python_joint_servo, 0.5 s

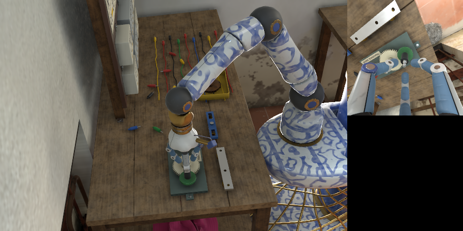R joints 5 24 29 94 -13 66 4, 500 136 117, -1 -1 -100, 92 40 -2, 32, tips 0 -25 146, 20 11 145, -20 12 146. Torso joints 399. Base. Camera 605 931 1037, -8 -74 -67, -98 18 -8
arm.servo_j([0.085, 0.419, 0.510, 1.647, -0.228, 1.151, 0.074])
arm.gripper.move(0.032)
arm.move_thumb(0.000, -0.025, 0.146)
arm.move_index(0.020, 0.011, 0.145)
arm.move_middle(-0.020, 0.012, 0.146)
torso.move(0.399)
base.move(0.000, 0.000, 0.000)

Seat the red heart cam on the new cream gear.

arm.servo_j([0.211, 0.326, 0.531, 1.653, -0.178, 1.225, -0.205])
arm.gripper.move(0.072)
arm.move_thumb(0.000, -0.044, 0.146)
arm.move_index(0.038, 0.022, 0.147)
arm.move_middle(-0.038, 0.022, 0.147)
